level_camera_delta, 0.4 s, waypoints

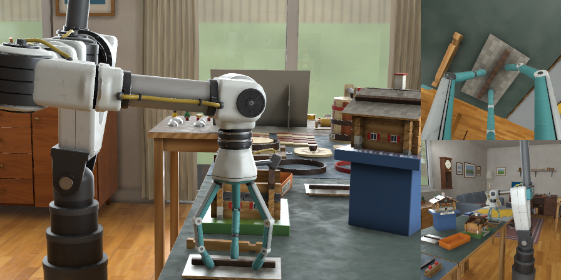R 45 401 1139, 0 100 0, -10 0 -99, 61, tips 0 -20 200, 39 22 199, -39 22 200. Base. Camera 425, 0 16 99, 100 -1 0

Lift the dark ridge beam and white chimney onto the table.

R501474507500500500499t500500500i499500500m500500500 B500500500
